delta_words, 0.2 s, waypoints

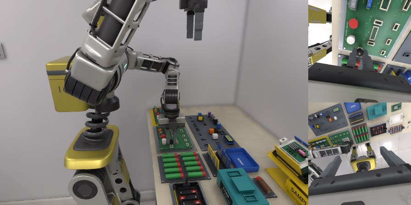R 124 26 661, 0 100 0, 3 0 -100, 110. L 65 476 777, 0 100 0, 100 0 8, 17. Base. Camera 523, -1 35 94, 100 3 0

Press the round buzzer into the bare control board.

R right 0 L right 1 down 5 near 1 close 17 B500500500
